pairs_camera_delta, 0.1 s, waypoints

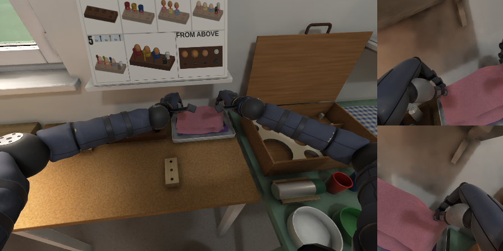R 128 -80 736, -24 36 90, -14 -93 33, 0, tips 15 45 125, 16 58 127, 7 45 63, -10 43 56, -22 41 51. L -31 -69 708, 29 30 91, 9 94 -33, 0, tips 16 -44 125, 17 -57 127, 6 -45 63, -10 -43 56, -22 -42 51. Base. Head -12 46. Camera 616, 0 -69 -72

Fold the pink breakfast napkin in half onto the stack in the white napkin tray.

R: position x=+0 y=-1 z=+0 rotation rx=-0.3 ry=-0.1 rz=-0.1 thumb thumb_x=+3 thumb_y=+24 thumb_z=-10 index index_x=+5 index_y=-26 index_z=-11 middle middle_x=+0 middle_y=-1 middle_z=+1 ring ring_x=+0 ring_y=-1 ring_z=+0 little little_x=+0 little_y=+0 little_z=+0 | L: position x=+0 y=-2 z=+0 rotation rx=+0.3 ry=+0.0 rz=+0.0 grip=+2 thumb thumb_x=+2 thumb_y=-26 thumb_z=-11 index index_x=+3 index_y=+26 index_z=-12 middle middle_x=+0 middle_y=+0 middle_z=+0 ring ring_x=+0 ring_y=+0 ring_z=+0 little little_x=+0 little_y=+0 little_z=+0 | base forward=+0 left=+0 turn_left=+0.0 | head pan=+0.4 tilt=+0.0
